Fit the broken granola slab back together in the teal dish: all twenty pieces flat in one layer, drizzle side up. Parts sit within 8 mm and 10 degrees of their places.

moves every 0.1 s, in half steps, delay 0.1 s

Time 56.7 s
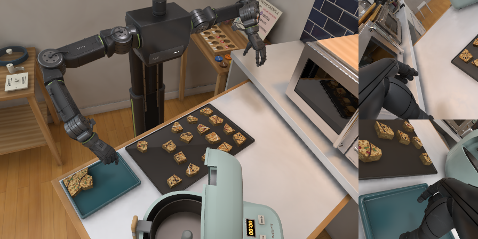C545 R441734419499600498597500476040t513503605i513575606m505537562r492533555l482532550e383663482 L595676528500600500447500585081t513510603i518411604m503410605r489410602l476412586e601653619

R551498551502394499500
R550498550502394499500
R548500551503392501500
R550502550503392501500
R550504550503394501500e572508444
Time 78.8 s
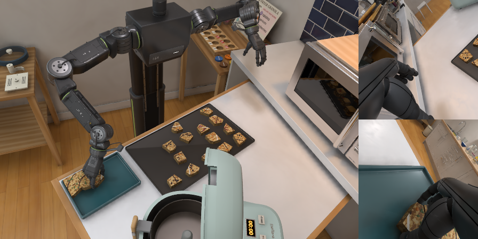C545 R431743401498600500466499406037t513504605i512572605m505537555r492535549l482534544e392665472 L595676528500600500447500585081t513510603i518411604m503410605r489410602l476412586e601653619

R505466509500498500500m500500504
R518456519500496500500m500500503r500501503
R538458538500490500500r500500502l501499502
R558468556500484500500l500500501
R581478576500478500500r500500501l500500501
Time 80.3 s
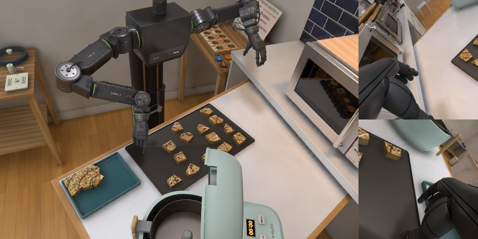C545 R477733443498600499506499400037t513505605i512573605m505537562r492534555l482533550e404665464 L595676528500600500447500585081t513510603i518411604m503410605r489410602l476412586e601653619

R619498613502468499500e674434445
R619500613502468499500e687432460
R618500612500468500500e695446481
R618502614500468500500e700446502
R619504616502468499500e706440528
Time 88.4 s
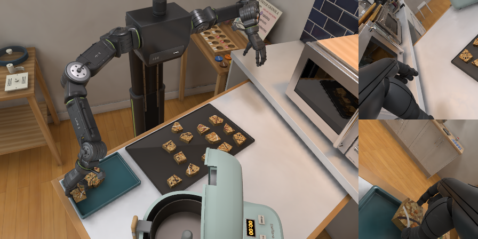C545 R418736382500600500414501448028t513511605i512565605m505538554r491535548l482534544e411661460 L595676528500600500447500585081t513510603i518411604m503410605r489410602l476412586e601653619

hold
hold
R499500503498498501500
R500504504498496501500
R500516504e498518504
R498528504e503524501
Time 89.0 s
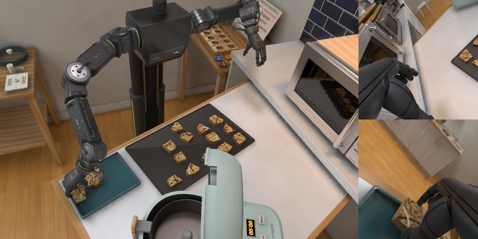C545 R418737382500600500415500448028t513511605i512565605m505538554r491535548l482534544e412661460 L595676528500600500447500585081t513510603i518411604m503410605r489410602l476412586e601653619

R493534504e506524499
R490530506497502499500
R492520507
hold
R496502505500500500500
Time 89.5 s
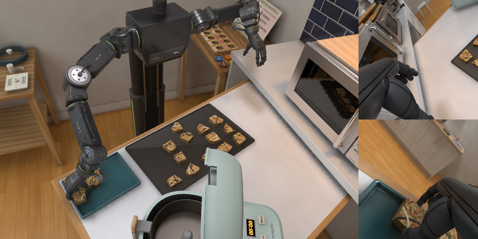C545 R417742383500600499415499448028t513510605i512564605m505538554r491535548l482534544e412665460 L595676528500600500447500585081t513510603i518411604m503410605r489410602l476412586e601653619

hold
Rt499508499
hold
hold
hold
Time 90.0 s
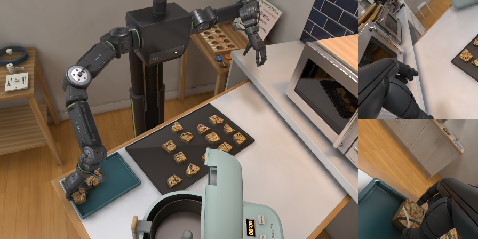C545 R416743383500600499415500448028t512510605i512564605m505538554r491535548l482534544e411665460 L595676528500600500447500585081t513510603i518411604m503410605r489410602l476412586e601653619

R499498503
R502498503
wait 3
R499498503t501504500i501496500
Rt501500500i500499500
Rt500499500i500501500
Rt500498500i500502500
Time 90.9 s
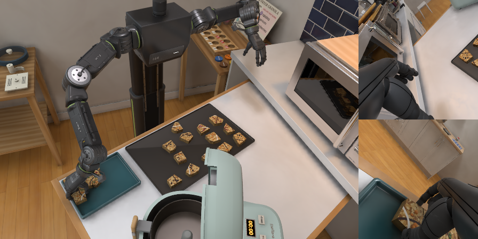C545 R417743383500600499415499448029t512510605i512565605m505538554r491535548l482534544e411665460 L595676528500600500447500585081t513510603i518411604m503410605r489410602l476412586e601653619

Rt500498500i500502500
Rt500498500i500502500
Ri500503500
Rt500501500i500503500m500499504r500500501l500500502
R499492503t500501500m500499506r501498503l500499503
R499478503m500499506r500499505l500499502
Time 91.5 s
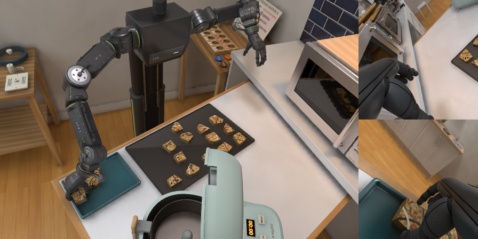C545 R417743383500600499415500448033t512507605i512569605m505537556r491535549l482534545e411665460 L595676528500600500447500585081t513510603i518411604m503410605r489410602l476412586e601653619

R507464505m500500504r500499504l500500501
R522454510499498498500r500500503l500500501
R545458518497496499500
R572468528496492498500m500500501r500500502l500500502
R599478535496490498500
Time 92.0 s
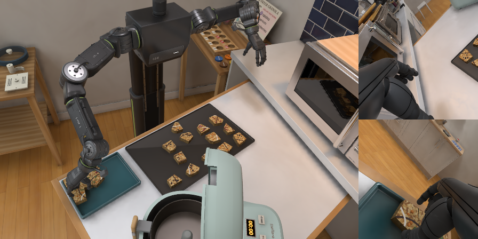C545 R421736385500600498415499447033t512508605i512570605m505537562r492534554l481533547e409662461 L595676528500600500447500585081t513510603i518411604m503410605r489410602l476412586e601653619

R624486541495488496500e522486490
R638488547495486496500l501500501e535484484 Le499494498
R647490549494484494500e548484479
R649494552494484494500
R649494552494484494500
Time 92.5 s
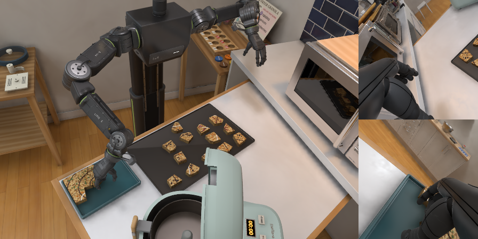C545 R446734392503600494421499439033t512508605i512570605m505537562r492534555l482533549e413659459 L595676528500600500447500585081t513510603i518411604m503410605r489410602l476412586e601652619

R649498552494484494500l500499501e570496478
R648498551496484493500e588484476
R649500550496486493500e596484479
R648502551496486493500e606482483
R648504551494484494500e609486488
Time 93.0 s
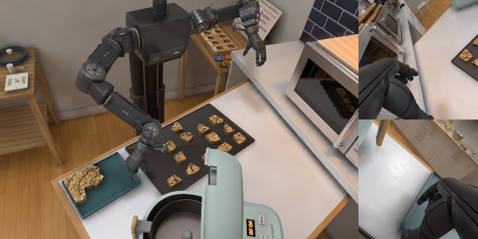C545 R476733402508599491427500431033t512508605i512570605m505537562r492534555l482533550e427657455 L595676528500600500447500585081t513510603i518411604m503410605r489410602l476412586e601653619

R648506551494484494500e610494494
R648506551494484494500e613504499
R648510551496484493500e614512505
R642512549496486493500e615504514
R628514546496486493500e611504519
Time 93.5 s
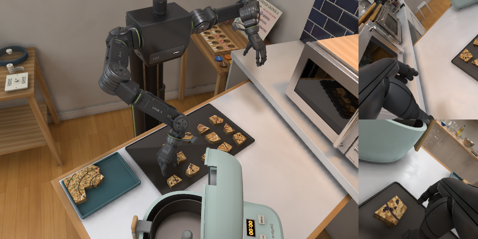C545 R506735411512599489435499424033t512508605i512570605m505537562r492534555l482533550e449656453 L595676528500600500447500585081t513510603i518411604m503410605r489410602l476412586e601652619

R607510537496488493500
R582510529497490495500
R553508520
hold
hold
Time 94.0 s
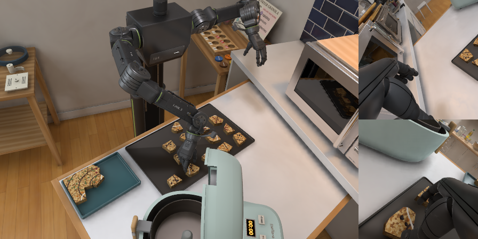C545 R525737418516598488440500420033t512508605i512570605m505537562r492534555l482533550e466658457 L595676528500600500447500585081t513510603i518411604m503410605r489410602l476412586e601653619

R501498502
hold
R498498501
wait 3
R495500499
hold
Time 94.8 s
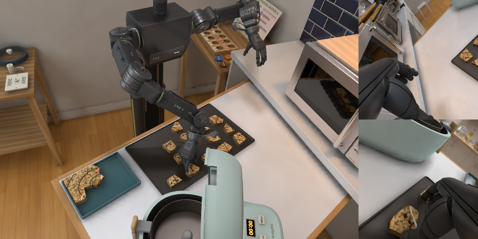C545 R526738418516598488441500420033t512508605i512570605m505537562r492534555l482533550e467658457 L595676528500600500447500585081t513510603i518411604m503410605r489410602l476412586e601653619

hold
hold
hold
R497504502t500496500i500505500
R497510502
R497516502
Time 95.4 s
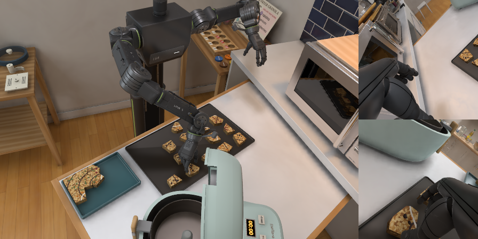C545 R525738418516598488441500420036t512506605i512572605m505537562r492534555l482533550e467658457 L595676528500600500447500585081t513510603i518411604m503410605r489410602l476412586e601653619

R497518502
R497524502
R497530502
R498524501
hold
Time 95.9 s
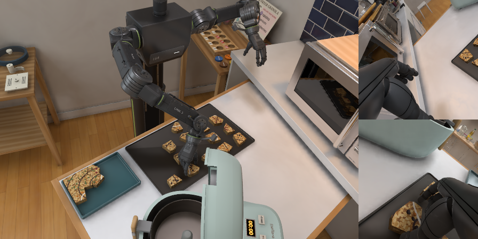C545 R525743418516598488440500420039t512504605i512575605m505537562r492534555l482533550e468661457 L595676528500600500447500585081t513510603i518411604m503410605r489410602l476412586e601653619

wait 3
Rt500503500i500497500
Rt500505500i500494500
hold
Rt500504500i500495500
Rt500499500i500499500
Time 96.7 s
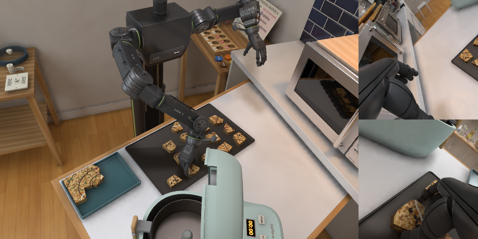C545 R525744418516598488441500420033t512507605i512570605m505537562r492534555l482533550e469663457 L595676528500600500447500585081t513510603i518411604m503410605r489410602l476412586e601653619

Rt501504500i501494500m500500499r500500499l500500499
R497496502t501507500i501492500m500500497r500500497l501500498
R497480502
R494462501t500509499i500493499m500500497l501500498
R480450498m500500497r500500498l500500498e480464493
R464448493i501492499r500500498e464456491
R434460485500502500500m500500497r500500498l500500498
